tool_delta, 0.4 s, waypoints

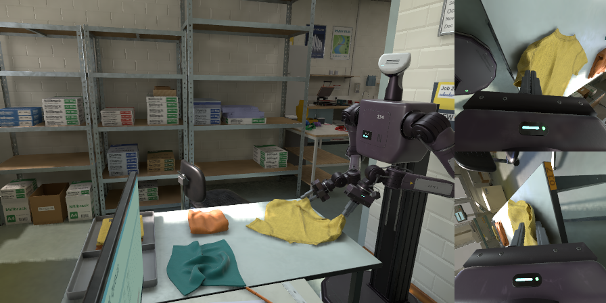R 430 622 1453, -81 58 9, 58 81 -6, 22. L 525 554 1147, -47 88 3, -88 -47 5, 0. Base. Camera 662, 0 24 97, 100 -2 0

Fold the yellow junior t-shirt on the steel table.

R501500466500500500500 L500500500500500500501 B500500500
